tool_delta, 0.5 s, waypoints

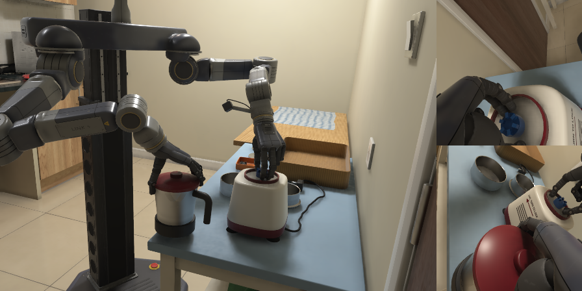R -100 374 847, 0 100 0, 82 0 58, 96, tips 15 -10 122, 21 120 114, 4 117 118, -12 116 116, -28 113 96. L 140 349 921, 0 100 0, -25 0 97, 42, tips 15 -18 124, 24 -75 125, 6 -76 126, -10 -40 66, -22 -40 59. Base. Camera 516, 1 29 96, 100 -5 0

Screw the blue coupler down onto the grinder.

R500500499500500500500t497539501i497479506m501480504r503491503l500501499 L499500499500500396499t500500500m500500500r500500500l501501501
